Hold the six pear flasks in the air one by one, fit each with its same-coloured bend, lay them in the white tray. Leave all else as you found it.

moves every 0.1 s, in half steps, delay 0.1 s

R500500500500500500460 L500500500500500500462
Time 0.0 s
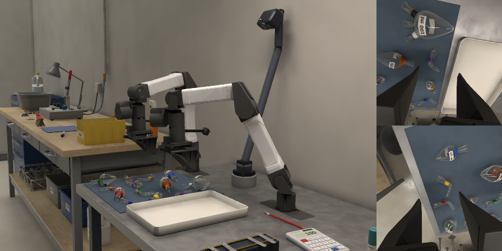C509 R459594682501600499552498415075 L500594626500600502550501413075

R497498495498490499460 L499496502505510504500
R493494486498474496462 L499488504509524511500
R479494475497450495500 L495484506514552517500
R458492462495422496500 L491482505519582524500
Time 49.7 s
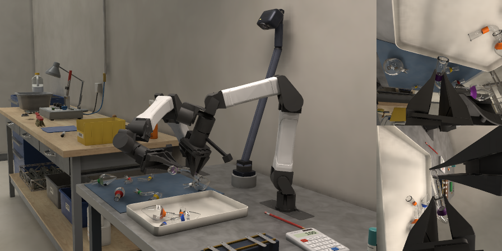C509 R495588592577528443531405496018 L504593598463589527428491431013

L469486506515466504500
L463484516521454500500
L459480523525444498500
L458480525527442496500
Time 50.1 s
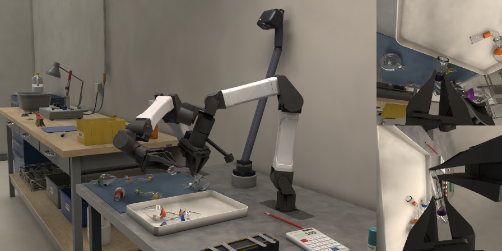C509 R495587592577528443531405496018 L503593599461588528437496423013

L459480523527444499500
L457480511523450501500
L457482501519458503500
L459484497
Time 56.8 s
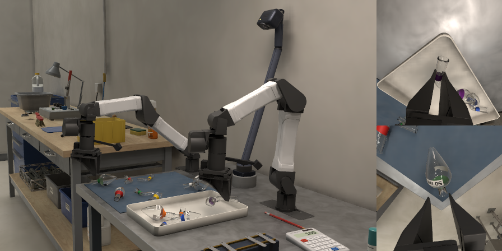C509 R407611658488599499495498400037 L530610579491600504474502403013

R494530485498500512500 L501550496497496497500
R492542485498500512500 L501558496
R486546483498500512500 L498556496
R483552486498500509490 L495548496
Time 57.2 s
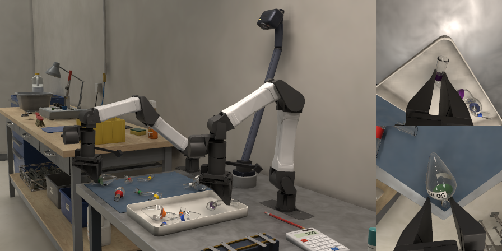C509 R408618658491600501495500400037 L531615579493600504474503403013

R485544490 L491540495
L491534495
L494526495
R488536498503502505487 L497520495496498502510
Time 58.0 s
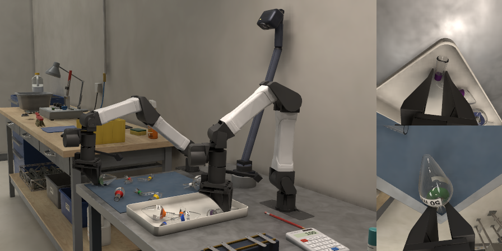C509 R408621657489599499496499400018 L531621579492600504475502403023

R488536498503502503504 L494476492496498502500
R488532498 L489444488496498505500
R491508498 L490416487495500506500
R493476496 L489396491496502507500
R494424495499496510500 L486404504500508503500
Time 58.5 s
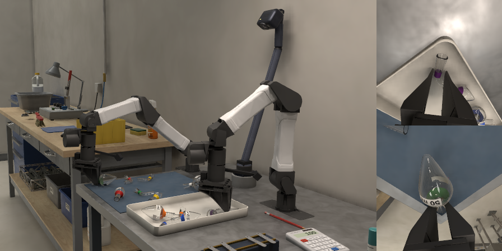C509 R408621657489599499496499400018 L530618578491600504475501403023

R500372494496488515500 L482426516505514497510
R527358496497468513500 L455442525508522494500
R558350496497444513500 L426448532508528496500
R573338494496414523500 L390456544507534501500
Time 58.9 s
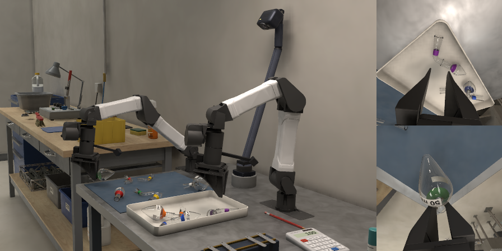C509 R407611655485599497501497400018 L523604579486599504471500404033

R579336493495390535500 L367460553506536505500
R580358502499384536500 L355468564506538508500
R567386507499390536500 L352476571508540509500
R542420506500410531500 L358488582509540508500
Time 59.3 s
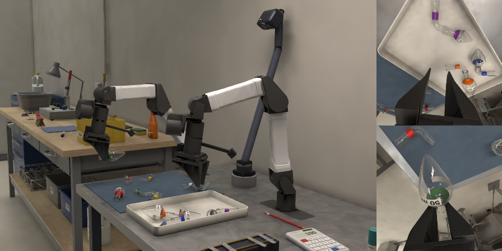C509 R419589655476596487543499410018 L501598585481598507456498410033

R525448505501430524500 L369498594508540506500
R510468501500452518500 L382508613508542506500
L393514627508542506500
L401520636508542506500
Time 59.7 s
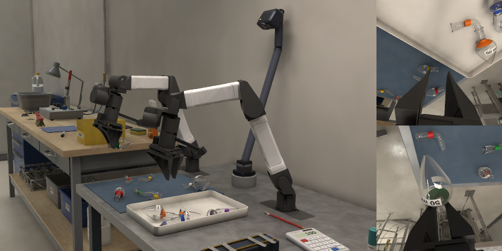C509 R424583657472594481567505426018 L481596595476596513443496418033

R502482491 L403526638508542509500
L404534633508538512500
L410542626508536515500
L428552607507530511500
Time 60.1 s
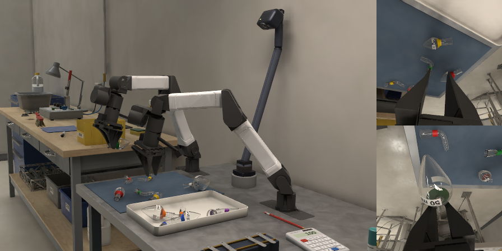C509 R423583657472594481571507430018 L462598617470593521428492431033

L448560584505524507500
L471570556504516501500
L487576534503510497500
L493564520
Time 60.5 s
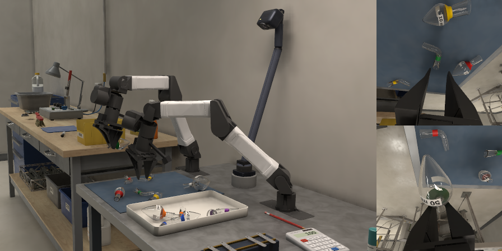C509 R423583657472594481572507431018 L456604628470592525422492438033

L497554513501506496500
hold
hold
hold
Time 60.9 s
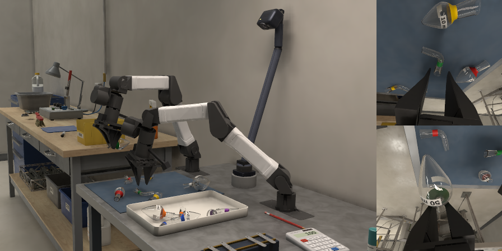C509 R423583657472594481572507431018 L456610628472592526421493439033

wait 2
L491540516503502500500
L490556518506500500500
L489572517
L493582515504498498500
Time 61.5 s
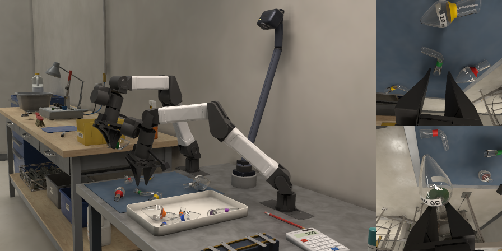C509 R423583657472594481572507431018 L456610629471592526421492439033

L490576515
L490568515503498500490
hold
L494544513
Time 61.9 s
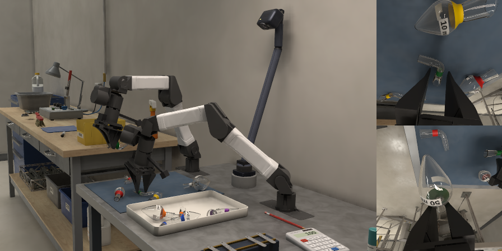C509 R423583657472594481572507431018 L455618629471592526421493439031

hold
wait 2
L498536512501500498486
hold
hold
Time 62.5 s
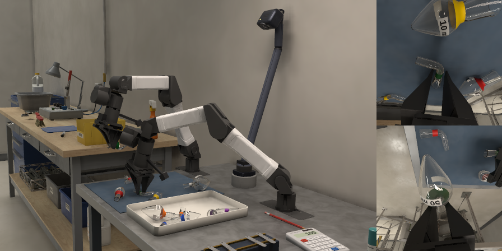C509 R423583657472594481572507431018 L455619629471592526421493439014

hold
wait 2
L499536510501500498490
hold
hold
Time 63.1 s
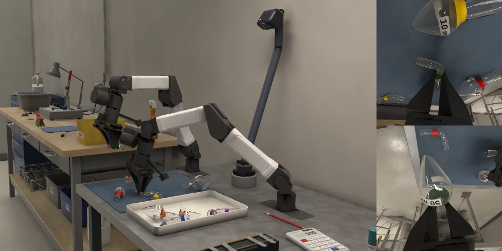C509 R423583657472594481572507431018 L454619629470592527422492438012

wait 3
L498526509
L495476506503502503500
L492422501505502509500
L495392496505500509500
R505480494495494506500 L504380485508494506500
R506480492500488513500 L533392467512482495500
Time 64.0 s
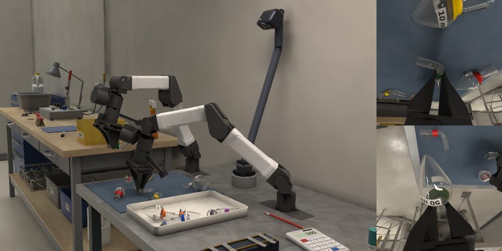C509 R423583657472594481572507431018 L453612629467591527422491438012

R510482488505476522500 L563410443521464481500
R525480474513456537500 L585420417536436473500
R538474458519434552500 L602430400551410467500
R548466446524416567500 L622440398562392461500
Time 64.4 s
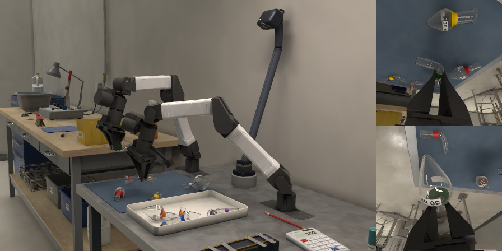C509 R427584655469593482578514439018 L459603622469590530432501427012

R554458441527404580500 L623446415569384461500
R558450444528400588500 L614450445569388464500
R559446445528400594500 L600454471568396468500
R560446438529402600500 L576458496562412473500
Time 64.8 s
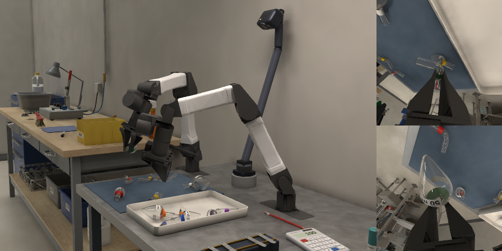C509 R441584647454585475589543484018 L480599605471589537482533407012

R561450424528404604500 L548464514554428480500
R567462405528408607500 L507472532537448487500
R576474391529412608500 L477480540
R593474392527420608500 L465484536
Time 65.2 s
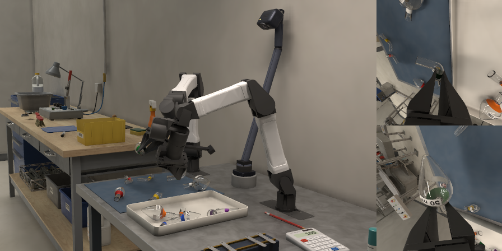C509 R455584637439569460560573533018 L490597605469584545518551416012

R609468404519428608500
R613466425513440600500
R607470447511454590500 L480492515505498504500
R586474465505468575500
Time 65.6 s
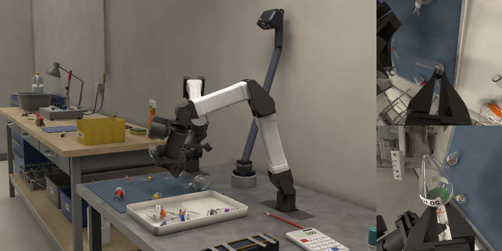C509 R474585625435546440506582557018 L488596607467583546523554419012

R567474473500480560500
R542476465494488542500
R523478457489494525500
R510480464490498512500
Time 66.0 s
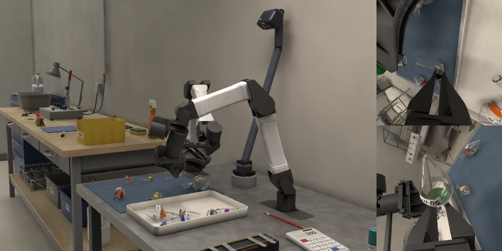C509 R485584620434530431476578557018 L487596607467583546524554419012

hold
hold
hold
hold
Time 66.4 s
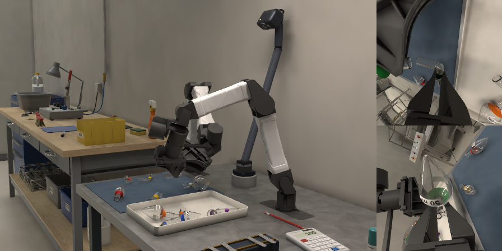C509 R486584617434527430473579556018 L487596607467583546524554419012

hold
R501486490
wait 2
L477492518509500505500
L472492524513500503500
L477490528514500499500
L481492529512500495500
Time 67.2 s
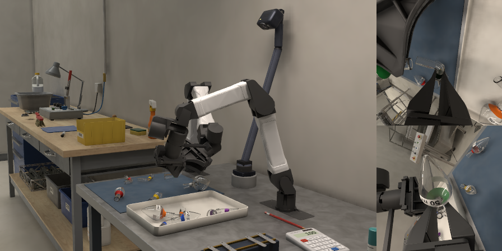C509 R486584617434527430473579556018 L487596608467582547524555420012

L481492526508500494500
L480494520
L481498513502498491500
L482502509501494490500
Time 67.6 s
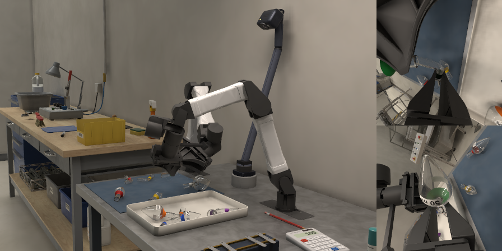C509 R486584617434527430473579555018 L484595610468581549525557421012

L492502506501486483500
R502490488496500502500 L500500506502476476500
L516494506501462467500
R503490487 L531486510504452461500
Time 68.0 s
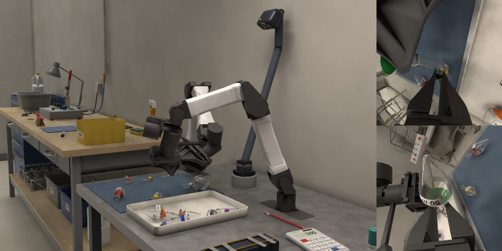C509 R486583618433526430474579555018 L485595610471583548535555424012

L534482510503448459500
L529480512502450463500
L520482514501458467500
L510488516500466472500
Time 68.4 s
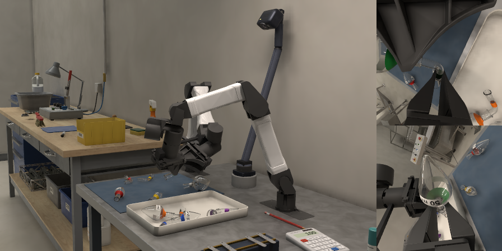C509 R486583618433526430473579555018 L487594611476586544556550434012

L507490514500476479500
L501490511499484486500
hold
hold
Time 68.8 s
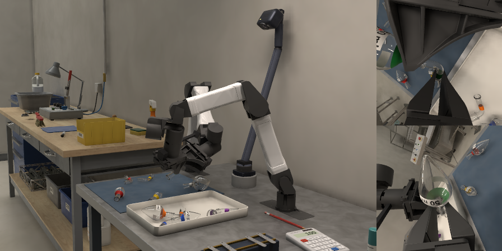C509 R485583618433526431473579556018 L488594612479588542568544441012

L499494507
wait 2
L498496509498498496500
R510498485498494499500 L491488516501500498500
R542528465508474491500 L476446548521502515500
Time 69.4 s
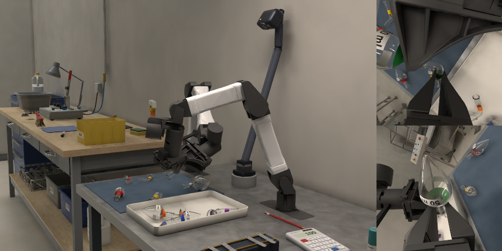C509 R485583618433526431473579556018 L488594612480588542569544442012

R582564443520452483500 L462396583543508533500
R619602430532428472500 L456342615566514545500
R651632420541410464500 L453294640585522558500
R658640421544406464500 L453286646589524559500
R648634423542412465500 L457296639585522558500
R605600440532434474500 L461348606563516543500
R557560457520462485500 L470406566539508528500
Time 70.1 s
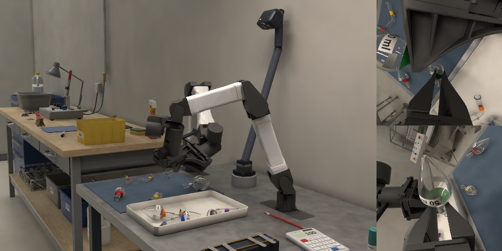C509 R485583617433527430473579556017 L487593612479588542568544442012

R519524477508486494500 L487456531517504514500
R488494495500504500500 L506496500500502500500
R476480506496514505500 L516512484491500495500
R471474512492518506500 L519520477486500491500
R482482506493512505500 L512510486491500495500
R493490496496504502500 L503496497498500499500
R497492495497502500500 L500494503500502500500
hold
hold
R495494496499502502527
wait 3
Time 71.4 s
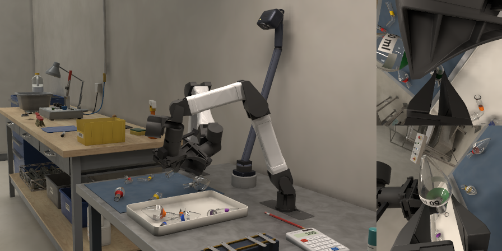C509 R485583617434527430473579556044 L487593613479588542568544442012

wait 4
R498494496497500500500
R516498503501494496500
R535502511503486490500 L501490498499502502500
R553504518506480484500 L507468485497506510500
R555504525507478480488 L516442469493512520500
R527504527506488474500 L527414449489522532500
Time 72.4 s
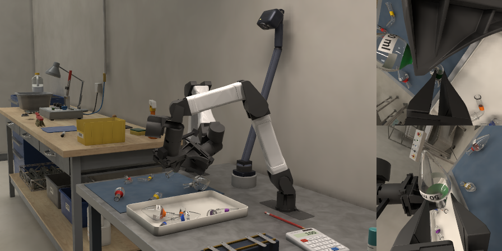C509 R490583618438529427473579555044 L487593612479588542568545442012

R481510531510502466500 L539386431482534543500
R432524550516518459500 L558368413476544553500
R389538576523532451500 L578362407468556557500
R362550606528546445500 L600380409459566555500
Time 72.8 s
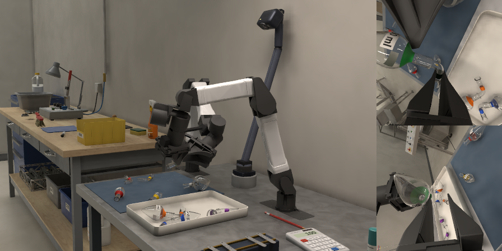C509 R488582621443538427483582555033 L490582602468587538552550431012

R373546620526550438500 L599416419453572550500
R399540632520552433500 L567482439447580542500
R420540645516556428500 L529550456445586532500
R442538663515562423500 L500622469447588516500
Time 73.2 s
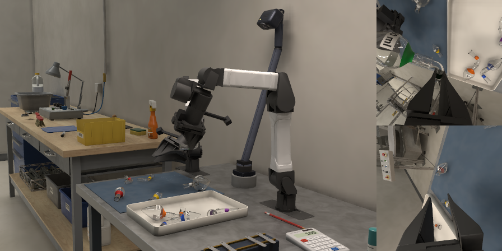C509 R466588637438559448519576563033 L501568592456584532516543411012

R464538676514568421500 L477670475451584509500
R490542683514578415500 L460678485457578508500
R513544681513590407500 L455672491463568510500
R533546650510600404500 L457646495470552514500
